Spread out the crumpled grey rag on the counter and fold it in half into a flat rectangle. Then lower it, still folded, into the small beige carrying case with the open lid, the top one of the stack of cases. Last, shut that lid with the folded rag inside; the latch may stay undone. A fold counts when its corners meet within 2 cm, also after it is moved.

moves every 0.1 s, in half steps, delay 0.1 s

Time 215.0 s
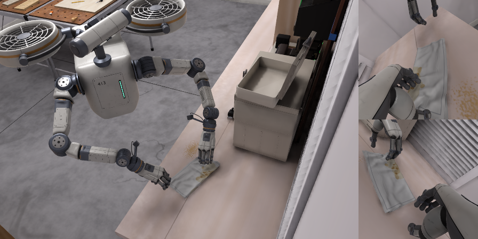C544 R456780444516599497597483484035t515521625i521572625m504572625r487573622l472575609e358717451 L506789484499600493535507593060t515491624i521416626m504416625r487415622l472413610e503717568

R484490488 L497498489502536501500
R483490489e485482493 L497498489503536499500t500502500i500498500m500498500r500498500l500498500
R482492491500502500500 L496498491503536499500
R485492490 L496498491502534501500t500502500
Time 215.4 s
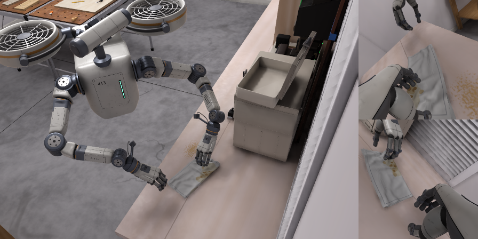C544 R452777442515599497597485483035t515521625i521572625m504572625r487573622l472575609e355714450 L506788482497600495559506580064t515492625i521414626m504414625r487413622l472411609e503721560

R488494493501502503500 L498498492500526500500r500499500
R492494495 L499500494500518500500
hold
hold
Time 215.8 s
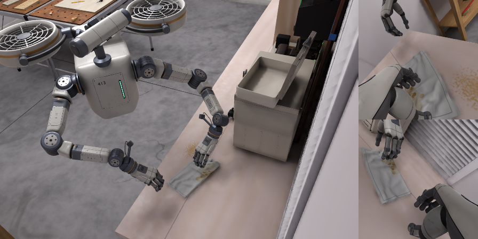C544 R449776440514599497597486482035t515521625i521572625m504572625r487573622l472575609e353713450 L505788481496600496572506569065t515494625i521413626m504413625r487412622l473412610e504723555

hold
L497510498501500498500
L495520497
L494528494503500499500
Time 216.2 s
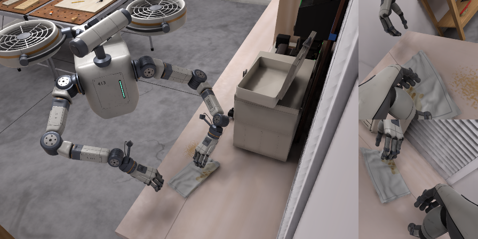C544 R449776440514599497597486482035t515521625i521572625m504572625r487573622l472575609e353713450 L505789481497600496572505569065t515494625i521413626m504413625r487412622l473412610e503725555

L496532495504500498500
L496528495
L498522499
L500518500
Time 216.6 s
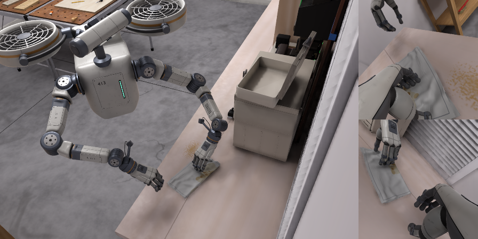C544 R449776440514599497597486482035t515521625i521572625m504572625r487573622l472575609e353713450 L504796480497600498573503569065t515494625i521413626m504413625r487412622l473412610e501728552

L500514500
hold
hold
L501510503t500499500
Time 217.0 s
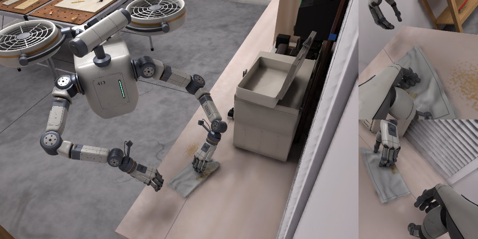C544 R449776441514599497597486482035t515521625i521572625m504572625r487573622l472575609e353713450 L504797479498600498572503569066t515495624i521413626m504413625r487412622l473412610e501728552

hold
Lt499496500i500502500m500502500r500503500l500501500
L499512502t500489500i499504500m500503500r500506500l500504500
L496514500t501478498i499509499m500506499l499503499
L495514497498500503500t502466495i499516499m500509499r500504500l499501499
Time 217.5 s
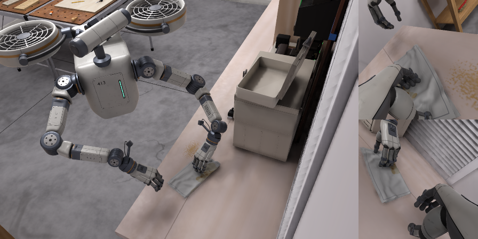C544 R449776441514599497597486482035t515521625i521572625m504572625r487573622l472575609e353713450 L504797480499600499572502569064t516494624i521415626m504415625r487415622l474416611e501728552

L492514497t503462492i500518498m500511499r500505500l499503498
L492514497498500503500t502475494i500515498m500511499r500509500l500507499
L496512500t500491498i500511498m500509499r500510500l499507500
L496512502t499505503i500503500m500503500r500505500l500505500
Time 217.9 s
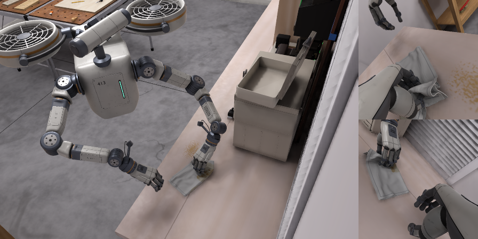C544 R449776440514599497597486482035t515521625i521572625m504572625r487573622l472575609e353713450 L502797478497600497572504569009t517455618i521433624m504429624r487424622l473423609e500730551

L497512501t498517505i500496501m500498501l500501500
L497512501502500501500t498523506i501492502m500496502r500498500l501499500
L496512500t498517504i501493502m500498502r500501500l500501500
L496514500t499517504i501494502
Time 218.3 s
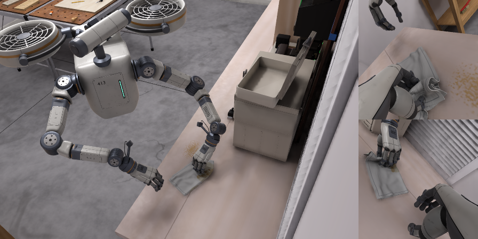C544 R449776441514599497597486482035t515521625i521572625m504572625r487573622l472575609e353713450 L502797477496600496572505569018t516465621i521433624m504430624r487427622l472425609e500730551

L497516501500502500500t499510503i500501501m500503501r500504500l500504500
L496516502t500500501i500502500m500501500r500505500l500505500
L496518502t500489497i499508498m500503499r500505500l500505500
L496518500501500503500t502476492i499514496m500506498r500504500l500504500
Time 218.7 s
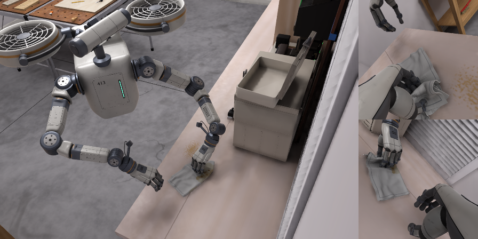C544 R449776441514599497597486482035t515521625i521572625m504572625r487573622l472575609e353713450 L501797476497600496572506569024t516470623i521430625m504431625r487431622l472429609e500730551

L492516497500500504500t503473489i499516495m500508497
L494514501499500502500i500513496m500506498r500502500l500502500
L496512502499500502500t502485493i500511497m501505499r500503500l500503500
L496512500
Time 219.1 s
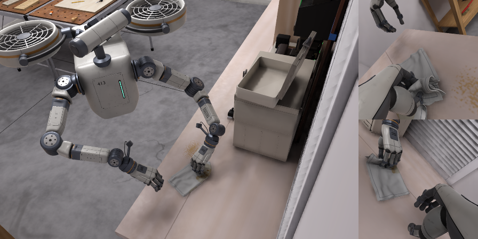C544 R449776441514599497597486482035t515521625i521572625m504572625r487573622l472575609e353713450 L500798475495600494572508569000t517454618i521439623m504438622r487435622l472433609e499731550

L494512499t502484493i499513497m500505500r500503500l500503500
L492512497t501483492m500505499r500503500l500503500
L492514497i499514496m500505499r500503500l500503500
L494514499t502481491i500515495m500505498r500503500l500503500
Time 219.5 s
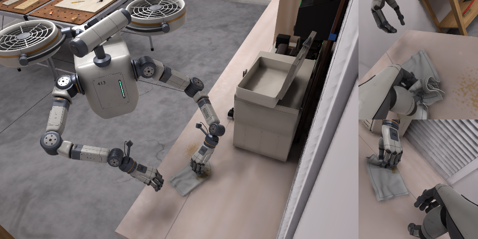C544 R449776441514599497597486482035t515521625i521572625m504572625r487573622l472575609e353713450 L499797475494600494572509569000t517454619i520439624m504440623r487439622l472437609e499731550

L494514499m500505498
Li500516495m500506498
L494516501t502480490r500501500l501501500
Li499517494r500502500l501501500
